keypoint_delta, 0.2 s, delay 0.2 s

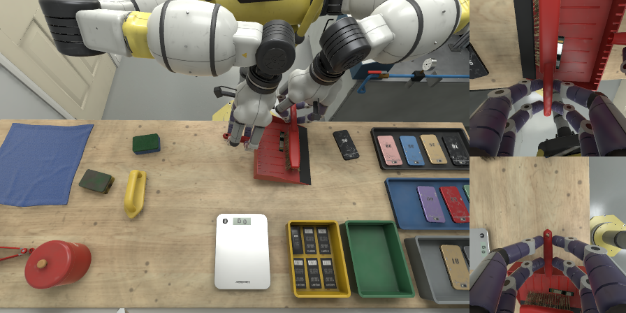R 23 678 378, -21 97 -12, 4 13 99, 15, tips 30 -20 234, 29 21 234, -29 21 234, -29 -20 233. L 226 689 493, -7 98 17, -100 -8 6, 16, tips 29 20 233, 29 -21 234, -29 -21 234, -29 21 233. Camera 784, 1 91 41, 100 -1 0

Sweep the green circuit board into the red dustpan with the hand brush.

R501500501500502513499498484t500524489i500462481m500462481r500534484 L565463490510502493481500497t500478491i500538481m500538480r500466485
